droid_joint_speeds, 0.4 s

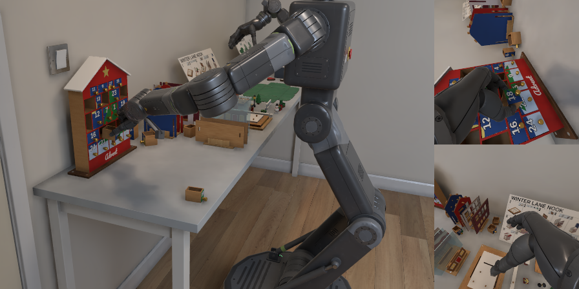R joints 3 61 34 99 90 -89 11, 382 -461 338, 0 50 -87, 100 0 0, 96, tips 15 -12 123, 21 106 124, 4 106 125, -13 107 122, -28 104 102. L joints 49 57 -70 87 95 -15 -94, 578 274 130, 78 9 -61, -11 99 0, 19, tips 15 -22 124, 15 -67 125, 7 -45 63, -10 -43 56, -22 -41 51. Torso joints 375. Base. Camera -179 1388 587, 32 -88 -35, -94 -35 3

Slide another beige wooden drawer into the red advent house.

[0.00, 0.00, 0.00, 0.00, 0.00, 0.00, 0.00, 0.00, 0.000, 0.000, 0.000, 0.000, 0.000, 0.000, 0.000, 0.000, 0.000, 0.000, 0.000, 0.000, 0.000, 0.000, 0.000, 0.13, -0.24, 0.25, -0.54, 0.64, -0.82, -0.72, 0.96, 0.000, 0.000, 0.000, 0.000, 0.000, 0.000, 0.000, 0.000, 0.000, 0.000, 0.000, 0.000, 0.000, 0.000, 0.000, 0.000, 0.000, 0.000, 0.000]
